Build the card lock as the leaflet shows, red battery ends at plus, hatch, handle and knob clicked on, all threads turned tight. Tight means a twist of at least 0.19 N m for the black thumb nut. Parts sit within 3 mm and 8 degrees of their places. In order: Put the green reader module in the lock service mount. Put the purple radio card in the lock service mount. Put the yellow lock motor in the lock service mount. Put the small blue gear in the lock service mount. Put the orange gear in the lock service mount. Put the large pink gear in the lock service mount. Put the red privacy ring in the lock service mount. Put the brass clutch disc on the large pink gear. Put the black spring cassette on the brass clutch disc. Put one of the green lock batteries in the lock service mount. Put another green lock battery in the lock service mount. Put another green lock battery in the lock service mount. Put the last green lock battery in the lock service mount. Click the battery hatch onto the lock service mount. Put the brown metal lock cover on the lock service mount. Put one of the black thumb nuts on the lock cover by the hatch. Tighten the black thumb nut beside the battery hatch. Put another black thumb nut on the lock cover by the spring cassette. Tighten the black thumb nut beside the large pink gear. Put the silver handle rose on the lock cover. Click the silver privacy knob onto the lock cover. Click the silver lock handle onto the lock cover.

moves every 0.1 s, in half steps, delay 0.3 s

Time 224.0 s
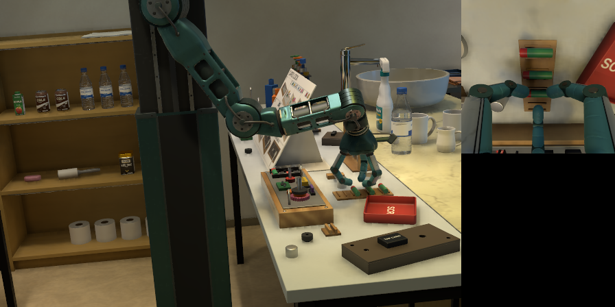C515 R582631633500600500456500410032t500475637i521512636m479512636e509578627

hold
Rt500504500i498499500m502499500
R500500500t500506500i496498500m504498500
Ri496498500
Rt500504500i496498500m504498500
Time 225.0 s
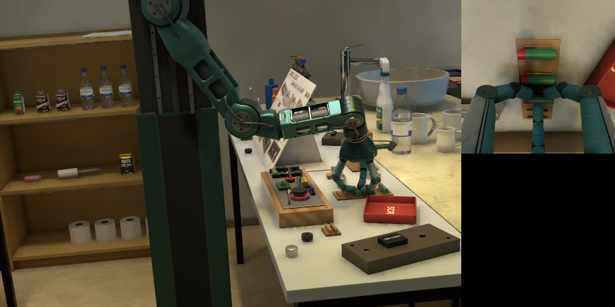C515 R582635633500600500456500410020t500482637i516509636m483510636e509579627

Rt500505500i501501500
Rt500505500
Rt500505500
Rt500501499i498499499m503498499
Rt500502497i495497497m505497497
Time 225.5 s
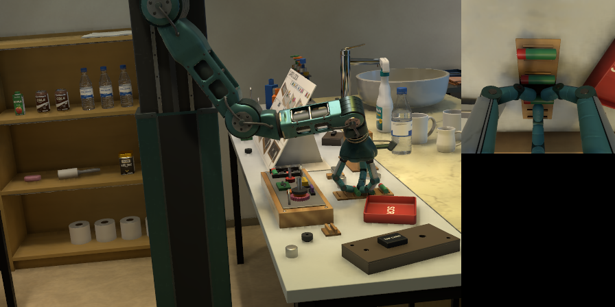C515 R582635633500600500456500410015t500488637i513507636m482510637e509579627

Rt500504495i493496495m508495495
hold
Rt500502498i499500500m506496497
Rm506496496
Ri502501502m507496496
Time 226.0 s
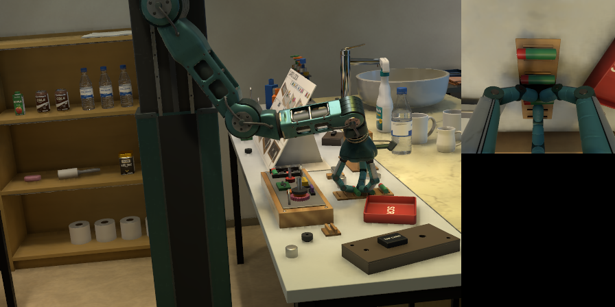C515 R582635633500600500456500410011t500490637i509505634m482511637e509579627

hold
hold
R500480500
R497458502
R486440511i499500500
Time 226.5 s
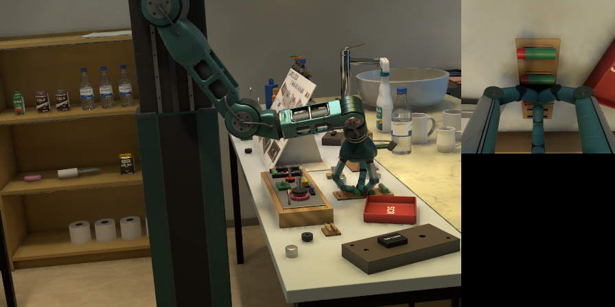C515 R582635633500600500456500410010t500491636i509505634m482511637e509579627

R470436523
R448448540i499499499m507495495
R430464553m507495494
R414476558t500503498i497499498m508494494
R411480555m509494494
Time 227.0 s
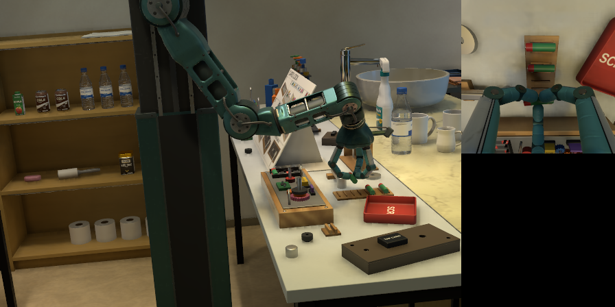C515 R579624636500600500456500410011t500490636i509505635m482511637e507580628

R408488548m508494494
R406494542501498502500m509494494
R411498535m509494494
R422500530
R445510520m509494493
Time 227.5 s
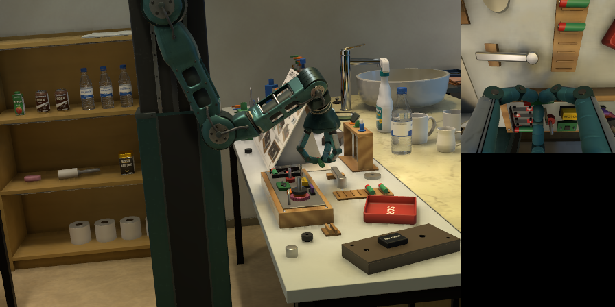C515 R558618649501600500456500410010t500491636i509505634m482511637e490587634

R466518511t500501500i500500501m506495495
R486518505m507495495
R497514502m507494495
R500508500t500502498m506495495
Rm505495496
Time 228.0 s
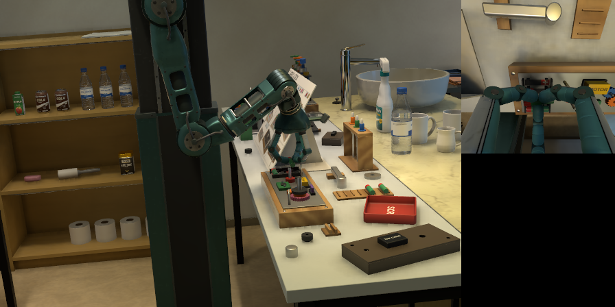C515 R541619656500600500456500410010t500491636i509505634m482511637e475591635

Rm505495496
R500500500m505495496
Rm505495496
Rm505495496
Rm505495496
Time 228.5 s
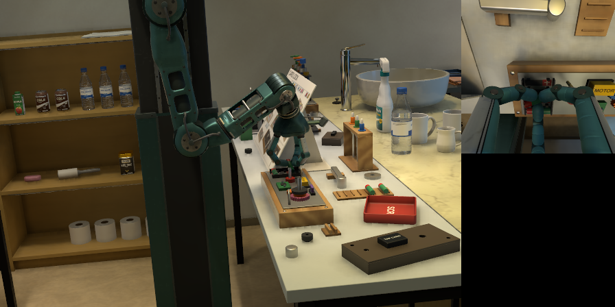C515 R541621656500600500456500410011t500489637i509505635m482510636e473591635

Rm505495496
Rm505495496
Rm505495496
Ri500499499m505495496
R500500500497502500500i500499499m505495496
R499502498494506499500i501499499m505495496
R498502497492510499500i501499500m505495496
R498502497492510499500i501499500m505495496
R499504498t500502498m503497498
R500506500m503497498
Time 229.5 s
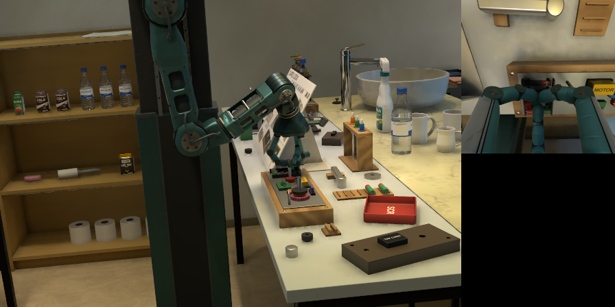C515 R541621656500600499455499411011t500489637i509505634m482510636e473591635

R500508500m503497498
R500508500m503497498
R500508500m503497498
R500508500m503496498
Rt500503498m504496497
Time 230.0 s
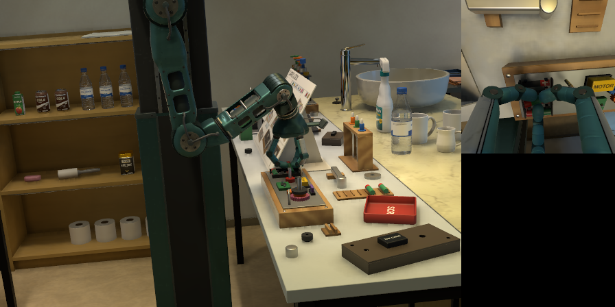C515 R540622656500600495451496413011t500489637i509505634m482510636e472591635

Ri499499500m504495497
R500500500m504495497
Rm504495497
Rt500502499m503496498
Rt500501500i500499500m501499500
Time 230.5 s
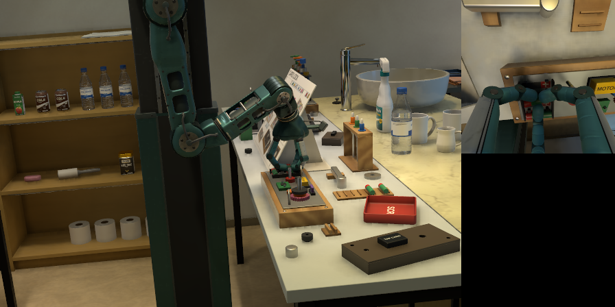C515 R540624656500600495451496413011t500489637i509505634m482510636e471591635

Rt500499500i501500500m499500500
Rt500498500i502501500m499501500
Rt500497500i503501500m498501500
Rt500492500i506503501m496503500
Rt500490500i508505502m494504500
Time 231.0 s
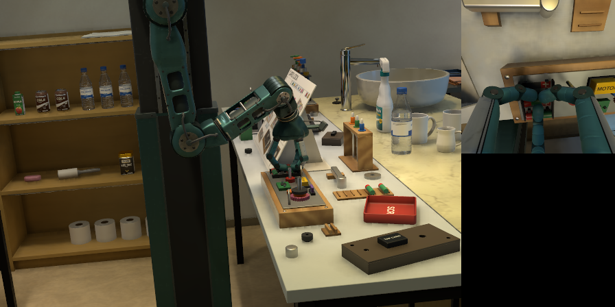C515 R540624656500600495451496413011t500489637i509505634m482511636e471591635

Ri508504502m496502500
Rm499500500
Rm502499500
Rm503498500
Rm503498500
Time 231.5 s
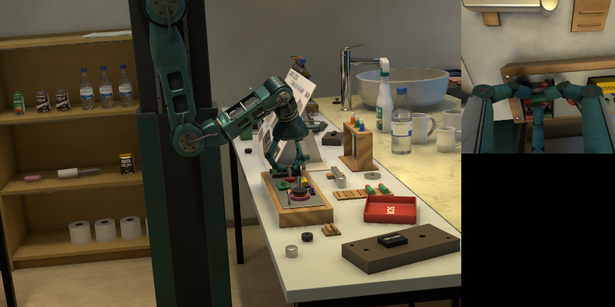C515 R540624656500600495451496413029t500478637i518510636m476514637e471591635

hold
hold
R497490500506500501500t500505499i496498500m504498500
R494480499510500500500m504498500
R492482499508500501500m504498500
R488492501t500503500i496498500m504497500
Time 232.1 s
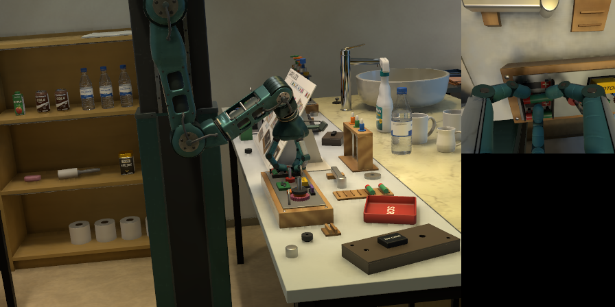C515 R540624656500600495451496413028t500477637i519511636m480512636e471591635

Rt500503500i496498500m504498500
R497502502t500503500i496498500m504497500
R500508500t500504500i496498500m504497500
R500514500t500504500i496498500m504497500
R499516498t500504500i496498500m505497500
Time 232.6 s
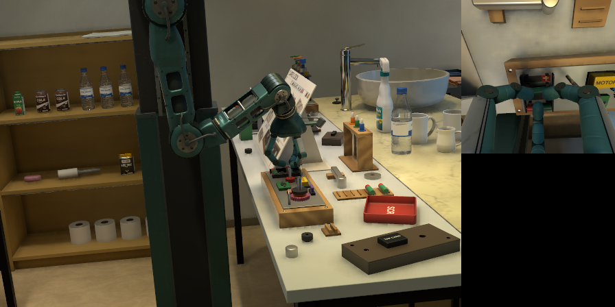C515 R538621656500600500451500413015t500484636i514508636m486508637e470591635

R499516498t500504500i496498500m505497500
R500516500t500504501i496498500m505497500
R500518500i496498500
Rt500504501
Rt500500501i500500501m501499499
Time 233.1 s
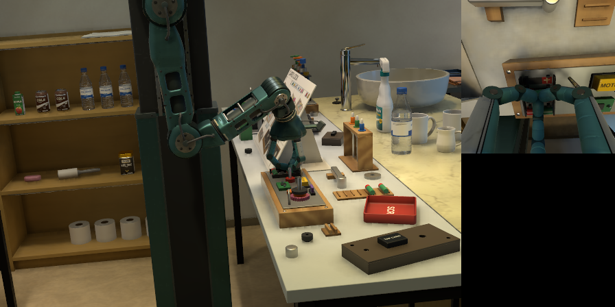C515 R538623656500600500451500413002t500490635i508505636m492505636e469591635

Rt500501499i497498498m504497497
Rt500503498i494497496m507496495
R502510499t500504498i493496496m509495495
R502484499
R502456499
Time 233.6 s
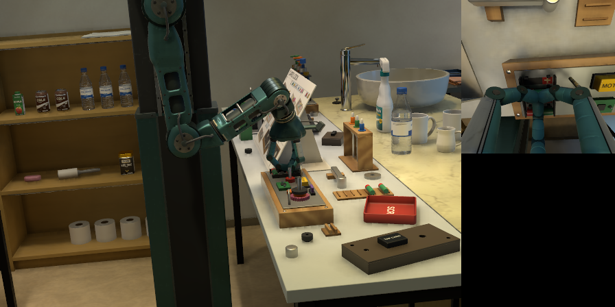C515 R538624656500600500451500413000t500493635i507504635m492505636e469591635

R510438497t500499499i499499498m502499497
R520440493t500490501i508505500m492504499
R550462480t500484501i514508501m486508500
R581486468501502502500t500486502i513508502m487508501
R601500461t500492500
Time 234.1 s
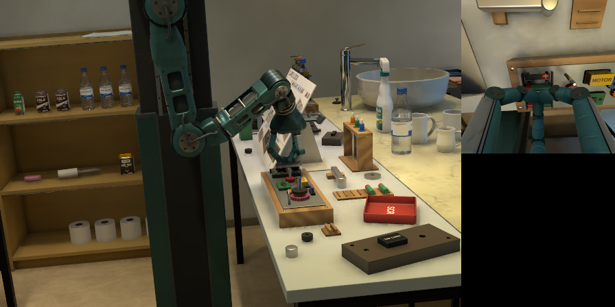C515 R539617656500600500451500413000t500492636i507504636m493504636e473591635

R605504460
R604510458
R601514458499498498500
R598520460
R598524460499496498500
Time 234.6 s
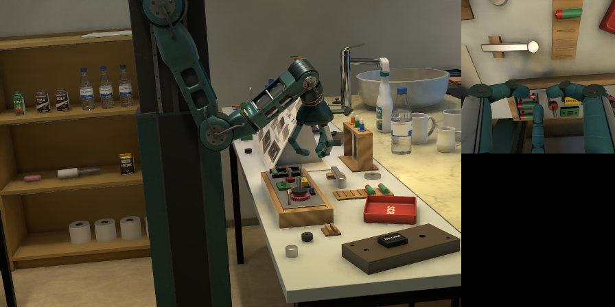C515 R558613648499600500450500413031t500476636i521512637m479512636e492587634

R592528462500496497500
R583528467500494497500
R556532477
R530532487
R509528496
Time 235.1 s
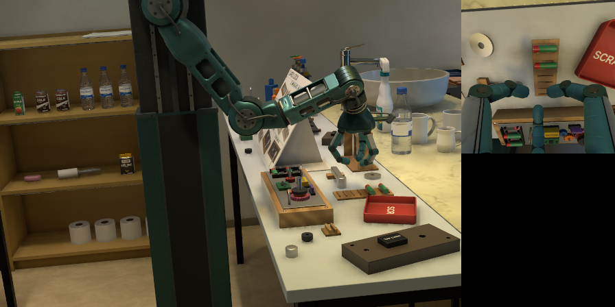C515 R584618637498600500452499412032t500475636i521512637m479512637e512576629

R503518500
hold
hold
hold
hold
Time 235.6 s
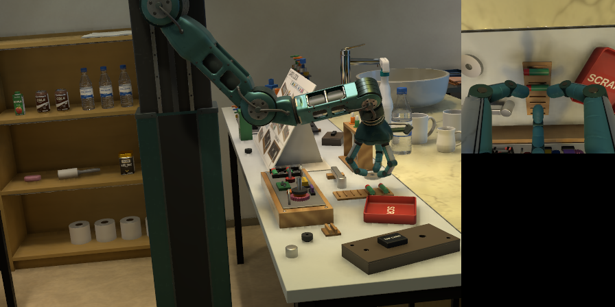C515 R592625634499600500454500411032t500475636i521512637m479512637e519571627

hold
R498520501
R498538501499498498500
R497544502
R498536501
R498526501
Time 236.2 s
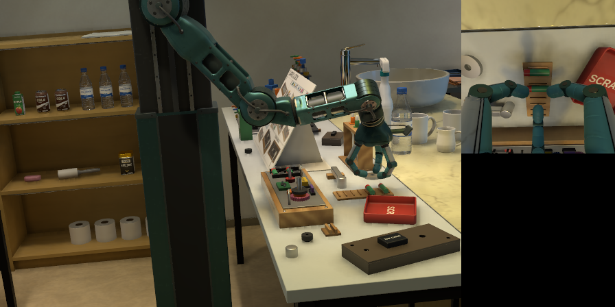C515 R592626634500600500454500411032t500475636i521512637m479512637e518572627

R500516500
R500508500
hold
hold
Rt500503500i497498499m503499500
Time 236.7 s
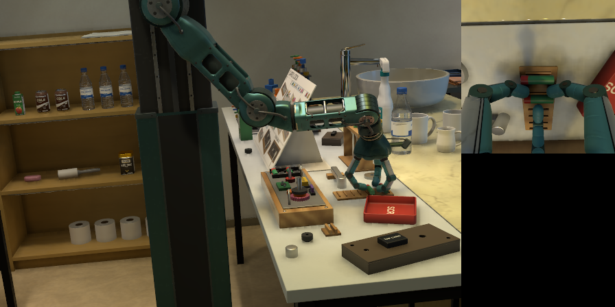C515 R591635634500600500454500411032t500475636i521512637m479512637e518572627

Rt500506500i495497499m504497500
hold
Rt500504500i496498500m504497500
Rt500503500i496498500m504497500
Rt500503500i496498500m500500499
Rt500504500i496498500m499501500
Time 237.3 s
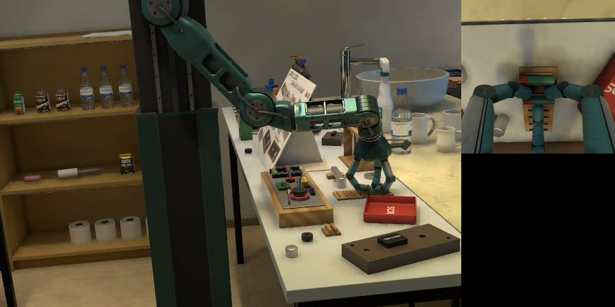C515 R591635634500600500454500411023t500480636i517510636m482510637e518572627

Rt500504500i496497500
Rt500504500i500500499
Rt500504500i501501500
Rt500505500
Rt500500499i497498499m503498498
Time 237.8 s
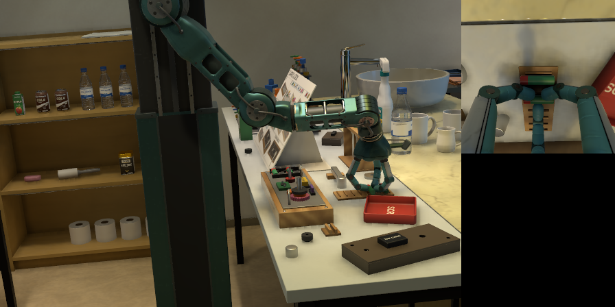C515 R591635634500600500454500411015t500486636i512507637m483510637e518572627

Rt500501497i494496497m506496496
Rt500503496i492495495m509495495
hold
Rt500503498i495497497
Ri496497497
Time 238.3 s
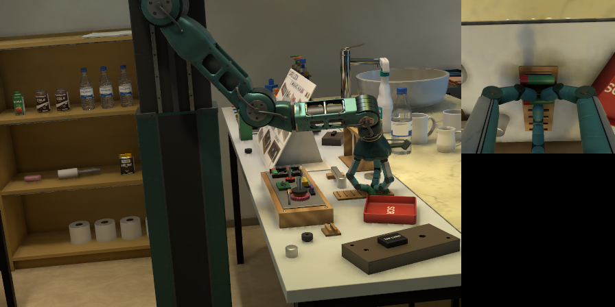C515 R591635634500600500454500411013t500488636i511506636m482510637e518572627

Rm509495494
hold
R500496500
R500474500
R498452497501498502500
R489440486501482502500
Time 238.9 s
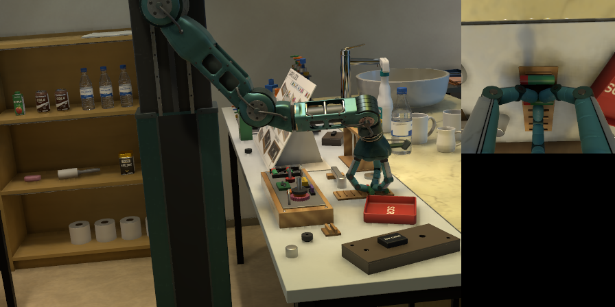C515 R591635634500600500454500411011t500490635i509505635m482510637e518572627

R479444473500466500500
R470460460500448500500
R465478451500438500500
R473486445499434496500
R488490441497436490500
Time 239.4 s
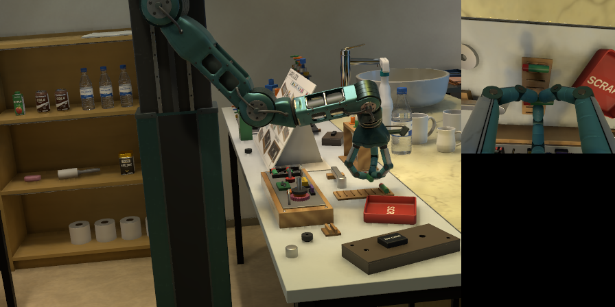C515 R589624632500600500465500406011t500490635i509505635m482510637e518572626

R517488437492444476500
R541490431486448465500
R547490429478450461500
R544490429472450463500
R533492432467448470500
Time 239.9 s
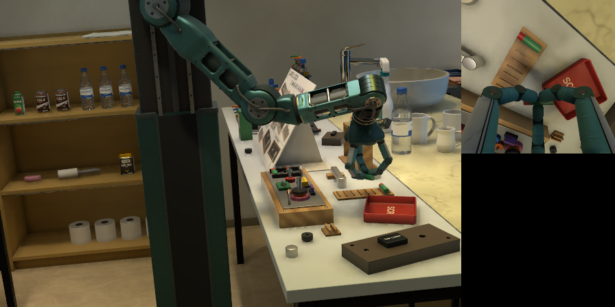C515 R586620618510600499518497402011t500490635i509505635m482510637e520569619

R525490433463448475500
R516490435461446479500
R508490438461446485500
R501490442460446493500
R495488444459446499500
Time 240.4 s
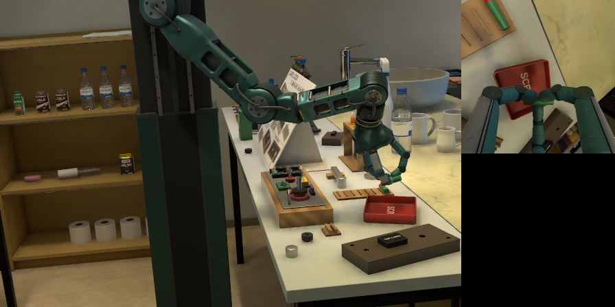C515 R596618599541590487554465424011t500490635i509505635m482510637e520567615

R487488447458446504500
R478490449460446510500
R470490450462446516500
R461490449463446521500
R452488454465448527500
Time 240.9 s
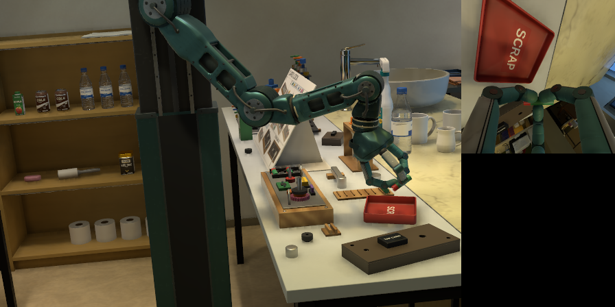C515 R596615584554582480578443474011t500490635i509505635m482510637e518569614

R443488455467450533500
R433488458471450537500
R424486460476452541500
R412484467481454545500
R401486473488454547500
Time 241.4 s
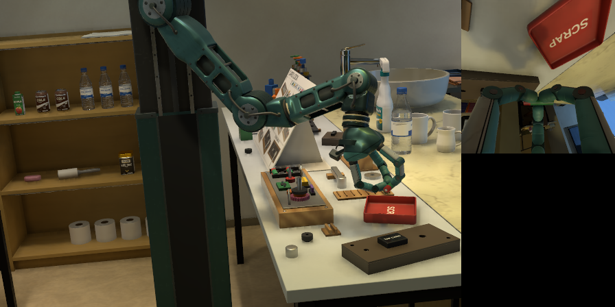C515 R585612571546586478587460529011t500490635i509505635m482510637e514572613

R391488480497452545500
R389488487506454544500
R395492497514456537500
R407496503517458529500
R428498505517466519500
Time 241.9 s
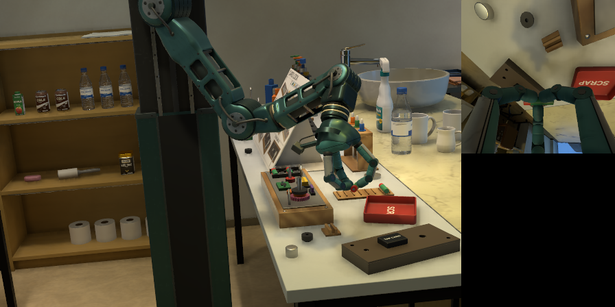C515 R561608563521596481574498568011t500490635i509505635m482510637e507577613

R451500505513474513500
R472500503509484508500
R486500501505490504500
hold
R497500500501498502500
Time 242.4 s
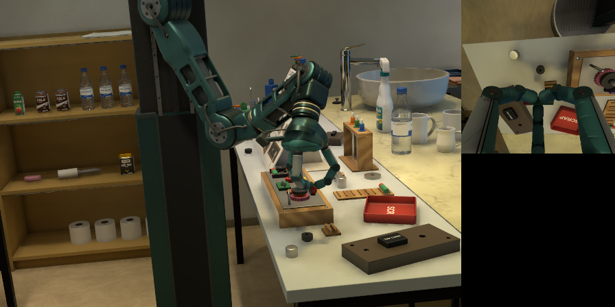C515 R539607564502600497548502588011t500490635i509505635m482510637e498582613

hold
hold
hold
B495500500
B485500500
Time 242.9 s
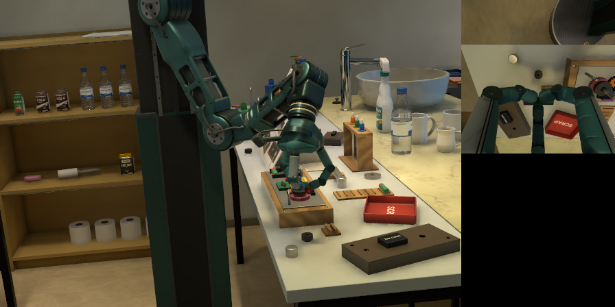C515 R537607564500600500543500590011t500490635i509505635m482510637e497582612

B473500500
B463500500
B453500500
B445500501
R498500501499500498500 B438500501
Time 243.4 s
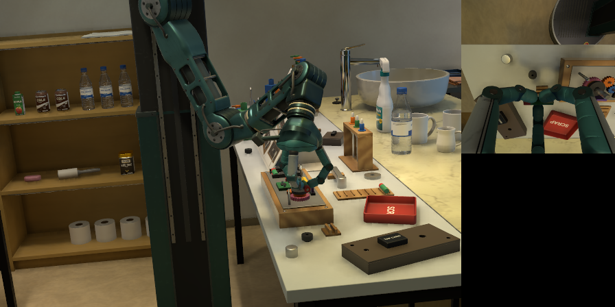C515 R537608571500600500543500590011t500490635i509505635m482510637e496582618

B433500501
B430500500
B429500500
R501498502 B429500500
B431500501
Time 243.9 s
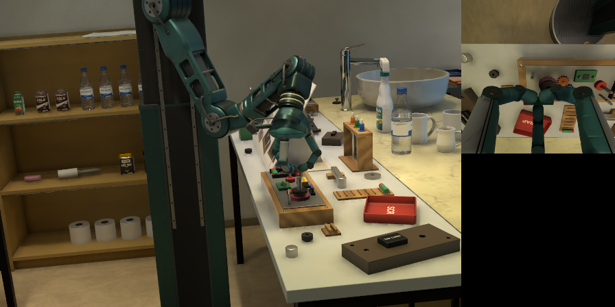C515 R535608602500600500543500590011t500490635i509505635m482510637e494582646

B435500501
B441500500
B449500500
B458500500
B468500500
